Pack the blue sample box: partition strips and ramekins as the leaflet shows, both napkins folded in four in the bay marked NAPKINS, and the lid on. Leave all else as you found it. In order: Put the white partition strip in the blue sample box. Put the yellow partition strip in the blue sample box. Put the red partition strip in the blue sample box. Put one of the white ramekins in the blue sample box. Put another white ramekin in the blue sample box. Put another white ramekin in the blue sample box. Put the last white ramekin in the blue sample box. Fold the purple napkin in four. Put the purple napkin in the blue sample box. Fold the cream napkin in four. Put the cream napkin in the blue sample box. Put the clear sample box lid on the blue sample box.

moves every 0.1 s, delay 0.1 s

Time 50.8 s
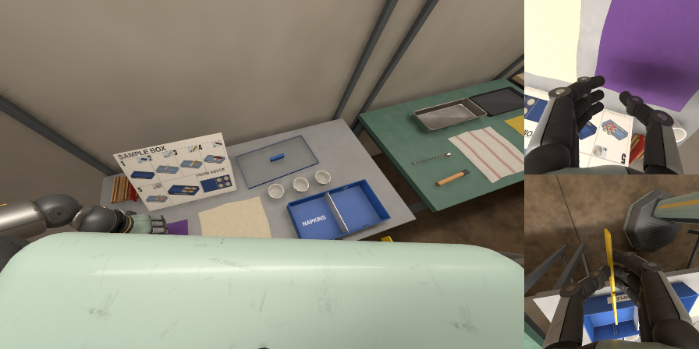C561 R629673245488599497405488472000t500492644i523507646m500507646r477507646e642534215 L403672280511599506410512458022t500521644i523481646m500481646r477481646e355551235

hold
hold
hold
R498500509
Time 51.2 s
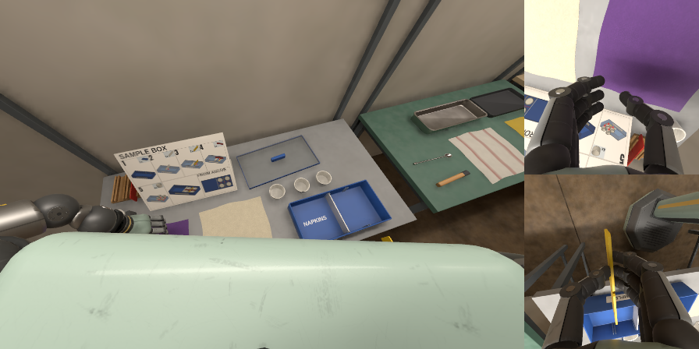C561 R630673245488599497405488472000t500492644i523507646m500507646r477507646e644534215 L403672280511599506410513458022t500521644i523481646m500481646r477481646e356551234

R493499520
R489499532
R486500542
R485500547500499500500
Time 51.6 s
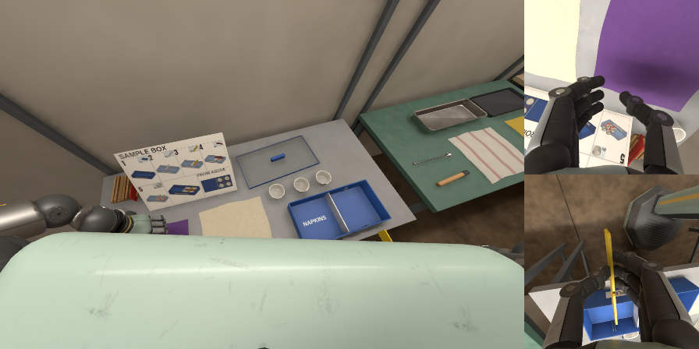C561 R627673253488599497405488472000t500492644i523507646m500507646r477507646e645537218 L403672280511599506410513458022t500521644i523481646m500481646r477481646e356551235

R486500547
R486499548
R485499547
R485499546
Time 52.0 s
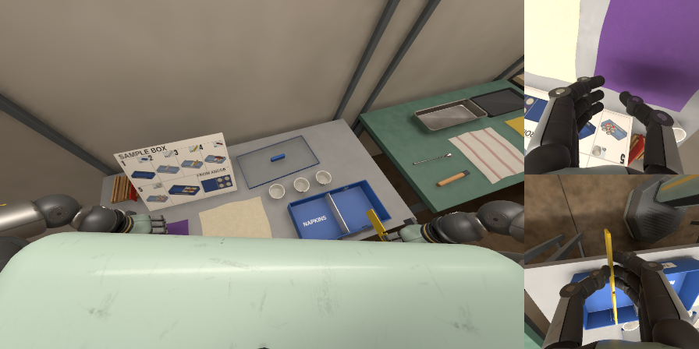C561 R621673274488599497405488471000t500492644i523507646m500507646r477507646e647547229 L403672280511599506410513458022t500521644i523481646m500481646r477481646e356551234

R485499546500499500500
R486500544
R487500542
R490499531
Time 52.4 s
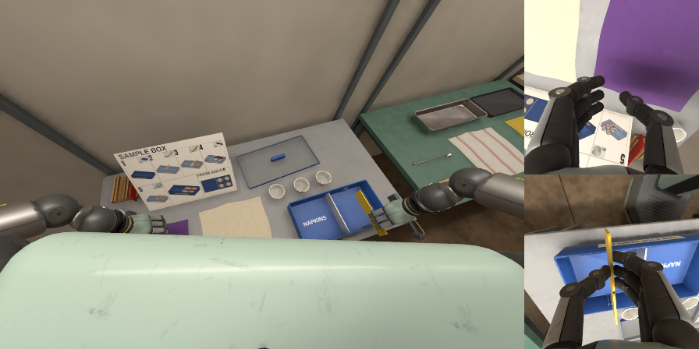C561 R615673294488599497405488470000t500492644i523507646m500507646r477507646e647557243 L403672280511599506410513458022t500521644i523481646m500481646r477481646e356551234

R494499519
R497499507
R499499501
hold
